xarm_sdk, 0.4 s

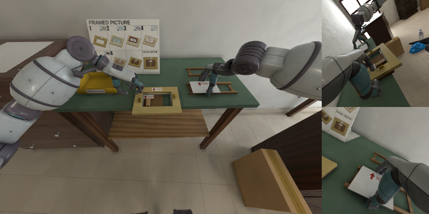R 723 -279 22, 2 12 -99, 100 -2 1, 99, tips 21 -2 154, 30 118 156, 6 117 155. L 662 120 41, 0 -13 -99, 2 99 -13, 19, tips 24 -31 133, 25 -86 136, 9 -55 93. Base. Camera 256 -4 417, 64 -3 -77, -5 -100 0
right.set_servo_cartesian([723.3, -279.3, 22.4, 179.2, -7.0, 88.8])
right.set_gripper_position(704)
right.move_thumb(20.8, -1.6, 153.6)
right.move_index(29.8, 117.6, 155.8)
right.move_middle(6.3, 117.2, 155.2)
left.set_servo_cartesian([661.9, 119.7, 41.1, -172.5, 0.1, 179.1])
left.set_gripper_position(134)
left.move_thumb(23.6, -31.0, 133.1)
left.move_index(25.3, -85.7, 135.6)
left.move_middle(8.7, -54.7, 92.6)
base.move(0.0, 0.0, 0.0)

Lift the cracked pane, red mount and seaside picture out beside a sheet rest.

right.set_servo_cartesian([722.3, -279.3, 20.1, 179.4, -7.0, 88.8])
right.set_gripper_position(736)
right.move_thumb(20.7, -4.0, 153.8)
right.move_index(29.8, 120.3, 155.4)
right.move_middle(6.3, 120.5, 154.8)
left.set_servo_cartesian([662.1, 119.6, 40.8, -172.5, 0.1, 179.1])
left.set_gripper_position(132)
left.move_thumb(23.6, -30.9, 133.1)
left.move_index(25.2, -86.1, 135.8)
left.move_middle(8.8, -54.7, 92.7)
